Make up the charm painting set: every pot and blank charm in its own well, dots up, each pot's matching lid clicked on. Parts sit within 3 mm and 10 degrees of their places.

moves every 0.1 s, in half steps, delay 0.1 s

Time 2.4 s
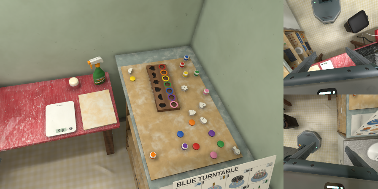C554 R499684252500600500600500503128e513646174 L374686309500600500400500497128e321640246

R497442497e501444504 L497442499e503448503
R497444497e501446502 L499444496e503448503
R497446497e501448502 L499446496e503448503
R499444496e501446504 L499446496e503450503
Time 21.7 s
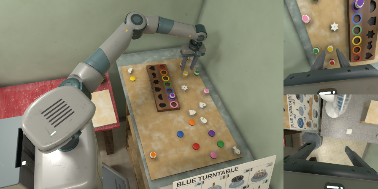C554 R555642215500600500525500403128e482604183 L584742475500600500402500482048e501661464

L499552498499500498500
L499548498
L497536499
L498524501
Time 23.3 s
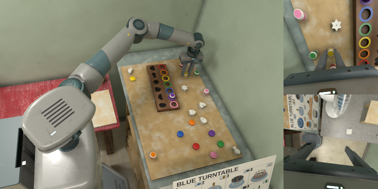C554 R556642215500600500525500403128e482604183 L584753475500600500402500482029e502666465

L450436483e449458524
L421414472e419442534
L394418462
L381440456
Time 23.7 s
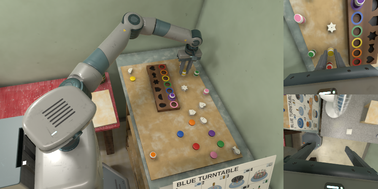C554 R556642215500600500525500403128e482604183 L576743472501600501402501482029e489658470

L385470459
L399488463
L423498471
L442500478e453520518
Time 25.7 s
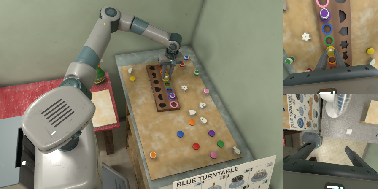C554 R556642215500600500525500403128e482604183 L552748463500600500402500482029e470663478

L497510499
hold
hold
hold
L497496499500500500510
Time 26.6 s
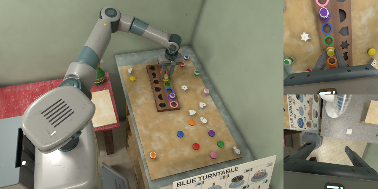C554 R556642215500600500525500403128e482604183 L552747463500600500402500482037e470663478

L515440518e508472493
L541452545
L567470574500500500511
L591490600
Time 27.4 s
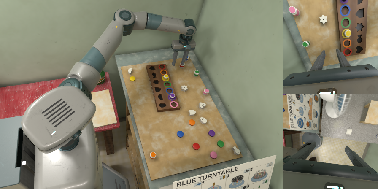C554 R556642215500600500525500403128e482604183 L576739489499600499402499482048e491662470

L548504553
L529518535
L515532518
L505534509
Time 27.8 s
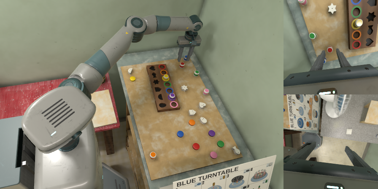C554 R556642215500600500525500403128e482604183 L581742494500600499402500482048e501666465

L501528502
L498516501
hold
hold
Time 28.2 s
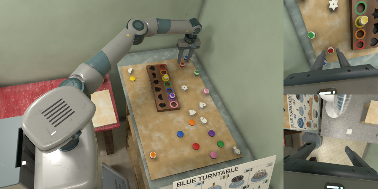C554 R556642215500600500525500403128e482604183 L581746495500600500402500482048e502668465

hold
L497508499
L497518499
L497530499
L497534499
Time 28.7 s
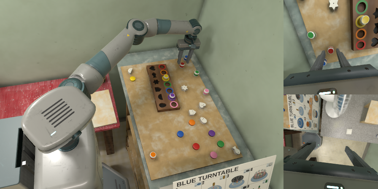C554 R556642215500600500525500403128e482604183 L581748495500600500402500482048e502669465

L497530499
L499520498
hold
L497502499500500500478
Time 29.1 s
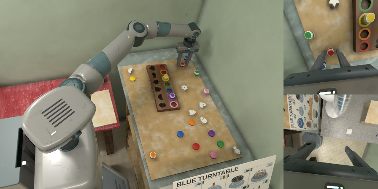C554 R556642215500600500525500403128e482604183 L581753495500600500402500482048e502672465

hold
hold
hold
hold
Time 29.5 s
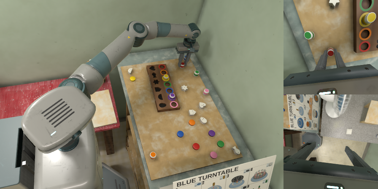C554 R556642215500600500525500403128e482604183 L581753495500600500402500482029e502672465

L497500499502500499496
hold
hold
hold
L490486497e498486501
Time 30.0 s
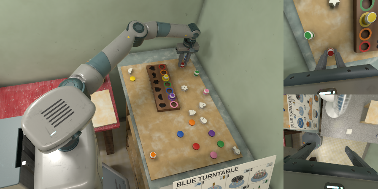C554 R556642215500600500525500403128e482604183 L581753495500600500402500482029e502671465

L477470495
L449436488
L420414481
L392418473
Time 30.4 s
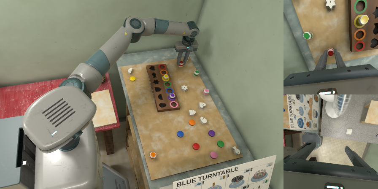C554 R556642215500600500525500403128e482604183 L575745493500600501402501482030e493665470

L376440470
L380470471496500501504
L394488475
L420496481
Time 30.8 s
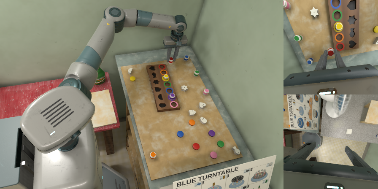C554 R555642215500600500525500403128e482604183 L554738489501600500402501482029e471662478

L440498485
L463498489
L479498494e488496502
L490504497
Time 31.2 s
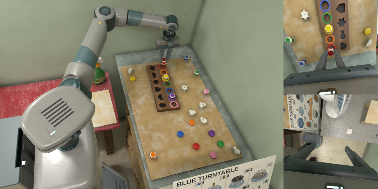C554 R555642215500600500525500403128e482604183 L548738487500600500402500482029e463663480

L495508498
hold
L497504499
hold
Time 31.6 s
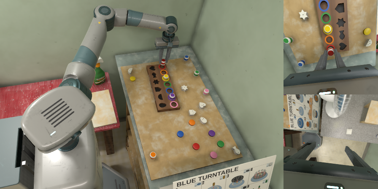C554 R556642215500600500525500403128e482604183 L548739487500600500402500482029e463663480

hold
hold
L498508501
L498520501
L498532501
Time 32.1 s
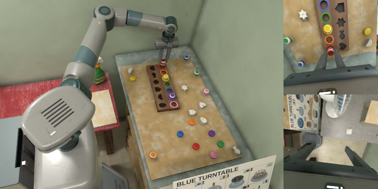C554 R555642215500600500525500403128e482604183 L548741487500600500402500482029e463663480

L497536499
L497534499
L497528499
L497520499
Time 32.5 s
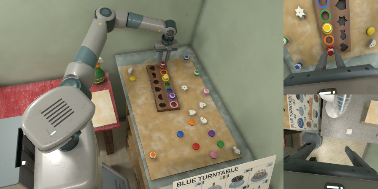C554 R556642215500600500525500403128e482604183 L548747487500600500402500482029e464665480

L497516499
hold
hold
hold
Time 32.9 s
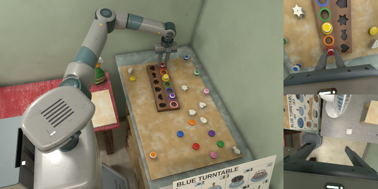C554 R555642215500600500525500403128e482604183 L548748487500600500402500482029e464666480

hold
L497494499
L497484499
L497476499
L498472501
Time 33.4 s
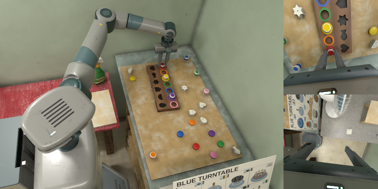C554 R556642215500600500525500403128e482604183 L548747487500600500402500482029e463665480

L497480499
hold
hold
hold
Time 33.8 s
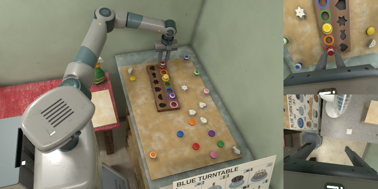C554 R555642215500600500525500403128e482604183 L547745487500600500402500482029e463665480

L499502498
L499508498
L497514499
L497518499
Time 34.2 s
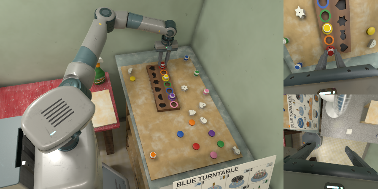C554 R556642215500600500525500403128e482604183 L547746487500600500402500482029e464665480

L497518499
L498514501
L498508501
hold
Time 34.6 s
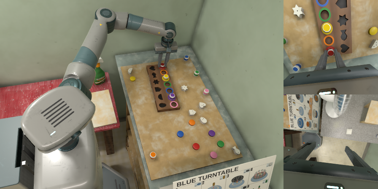C554 R555642215500600500525500403128e482604183 L547748487500600500402500482029e464666480

hold
hold
L498494501
L498484501
L497476499
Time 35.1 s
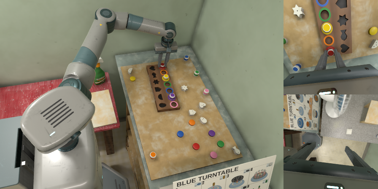C554 R556642215500600500525500403128e482604183 L548748487500600500402500482029e464666480

L497472499e501484497
hold
L499488498
hold
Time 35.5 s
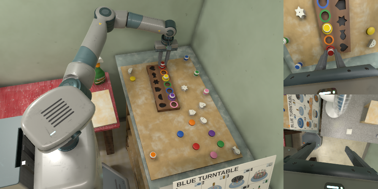C554 R555642215500600500525500403128e482604183 L547745487500600500402500482029e463664480

hold
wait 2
L499500498
L499504498
L500510500
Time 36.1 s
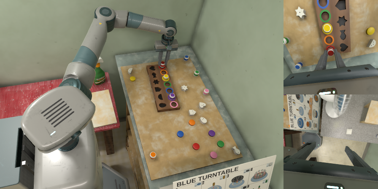C554 R555642215500600500525500403128e482604183 L548745487500600500402500482029e464664480

L500516500
L499516498
L499516498
hold
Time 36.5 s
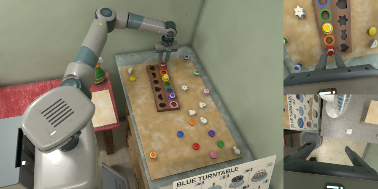C554 R555642215500600500525500403128e482604183 L548748487500600500402500482029e464665480

hold
hold
L497500499502500499510
L497496499502500499508
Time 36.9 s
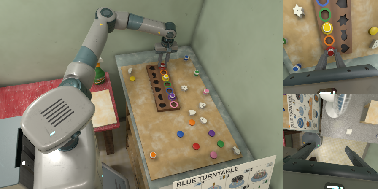C554 R555642215500600500525500403128e482604183 L548748487500600500402500482030e464665480

L497484499
L499466498
L497450491
L494442477
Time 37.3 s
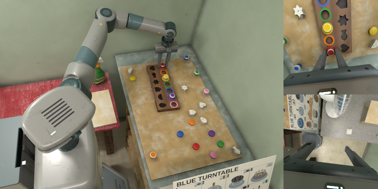C554 R556642215500600500525500403128e482604183 L548746487500600501402500482037e464664480

L491454442
L486474403
L481490365e499488498
L479494340e505482496
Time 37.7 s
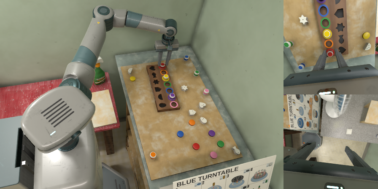C554 R555642215500600500525500403128e482604183 L546739474501600501402501482037e461663480

L477496326498500501500e521480493
L475498321e534476488
L474500319
L474500317498500501511
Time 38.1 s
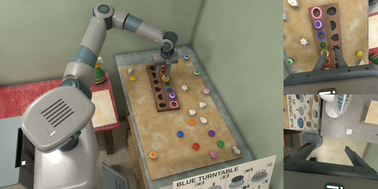C554 R555642215500600500525500403128e482604183 L543739445501600501402501482037e466659478

L476498318
L475498316e597464463
L475500316e610458452
L474500317e622456437
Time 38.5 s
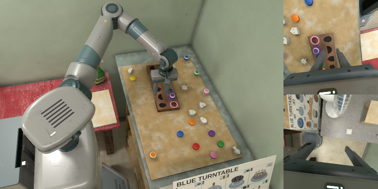C554 R556642215500600500525500403128e482604183 L539739415501600502402501482048e480653473

L474500319e632458423
L474498319e639460406
L476498318e644462390
L474500319e643466373
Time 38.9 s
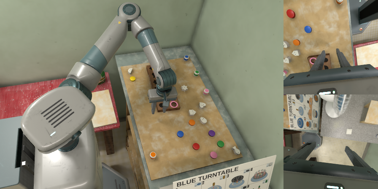C554 R556642215500600500525500403128e482604183 L536739389501600502402501482048e503645458

L476500322e635472363
L476500331e622476357
L479500351e602482366
L480500372e581488379
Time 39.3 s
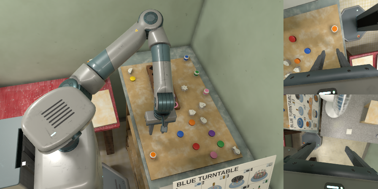C554 R556642214500600500525500403128e482604183 L532739360500600502402501482048e524640435

L484502404e558496409
L488506432e539502434
L493518460
L495532479
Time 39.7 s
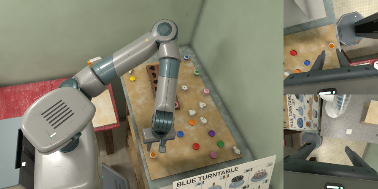C554 R556642214500600500525500403128e482604183 L530739344500600501402500482048e532640421

L497534492
L499528498
L498516501
hold
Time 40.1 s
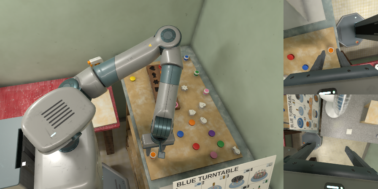C554 R556642214500600500525500403128e482604183 L530745342500600501402500482048e535644420

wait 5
L499500503
hold
hold
L499508503
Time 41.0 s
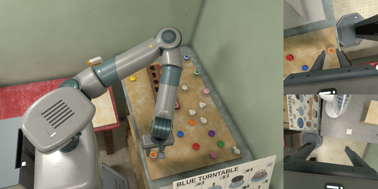C554 R556642214500600500525500403128e482604183 L530746343500600500402500482048e535644420

L496518501
L496530501
L496534501
L498530501
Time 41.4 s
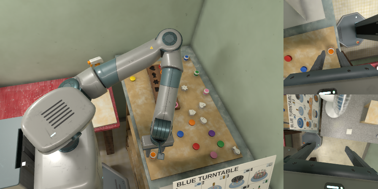C554 R556642214500600500525500403128e482604183 L530750343500600500402500482048e536647419

L498522501
hold
L496504501500500500478
hold
